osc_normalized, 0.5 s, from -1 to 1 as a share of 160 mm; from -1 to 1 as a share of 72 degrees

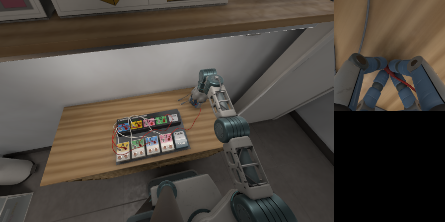R 249 617 34, 0 0 -100, -18 -98 0, 16, tips 0 -19 159, 12 0 158, 0 16 159, -14 0 158. Base. Head 78 60. Camera -46 229 698, 10 49 -87, 98 -21 0

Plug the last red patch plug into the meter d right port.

[0.000, 0.000, 0.000, 0.000, 0.000, 0.000, 1.00, 0.000, 0.022, -0.007, -0.032, 0.000, -0.021, 0.000, 0.000, 0.000, 0.000, 0.000, 0.000, 0.000, 0.000, 0.000, 0.000, 0.000]
